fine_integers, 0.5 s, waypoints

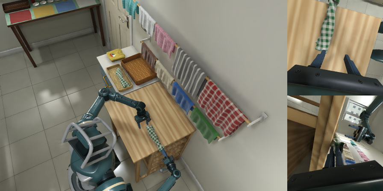R 517 -71 19, 6 100 -1, -52 4 85, 5. L 466 151 95, 1 -26 -97, -100 1 -1, 60. Base. Camera 76 -468 1510, 30 50 -81, 88 -48 3
51688,-7107,1923,-4748,19125,18706,516,46617,15103,9489,20767,-20954,2880,5961,0,0,0

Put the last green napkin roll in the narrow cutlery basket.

51807,-7162,1751,-1354,21050,20907,450,46618,15103,9489,20767,-20953,2880,5961,1,11,0
